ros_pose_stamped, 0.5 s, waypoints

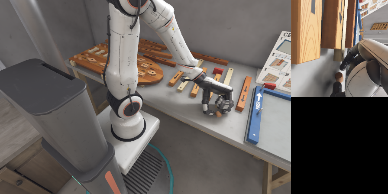R 328 -347 868, -54 -49 -68, 67 -74 0, 20, tips 24 37 154, 24 96 157, 9 62 105, -14 57 94, -31 55 84. Base. Camera -234 -299 1409, 60 41 -69, 55 -83 -1
pose: {position: {x: 0.3278, y: -0.3475, z: 0.8675}, orientation: {x: 0.856, y: 0.330, z: -0.371, w: 0.143}}
gripper: {position: 0.0199}
thumb: {thumb_x: 0.0238, thumb_y: 0.0374, thumb_z: 0.1544}
index: {index_x: 0.0239, index_y: 0.0956, index_z: 0.1565}
middle: {middle_x: 0.0089, middle_y: 0.0616, middle_z: 0.1052}
ring: {ring_x: -0.0141, ring_y: 0.0569, ring_z: 0.0940}
little: {little_x: -0.0307, little_y: 0.0554, little_z: 0.0842}
base: {forward: 0.0000, left: 0.0000, turn_left: 0.000}

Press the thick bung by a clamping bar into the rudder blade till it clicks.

pose: {position: {x: 0.3278, y: -0.3475, z: 0.8676}, orientation: {x: 0.856, y: 0.330, z: -0.371, w: 0.143}}
gripper: {position: 0.0097}
thumb: {thumb_x: 0.0248, thumb_y: 0.0424, thumb_z: 0.1544}
index: {index_x: 0.0257, index_y: 0.0859, index_z: 0.1566}
middle: {middle_x: 0.0089, middle_y: 0.0621, middle_z: 0.1046}
ring: {ring_x: -0.0142, ring_y: 0.0569, ring_z: 0.0941}
little: {little_x: -0.0302, little_y: 0.0554, little_z: 0.0840}
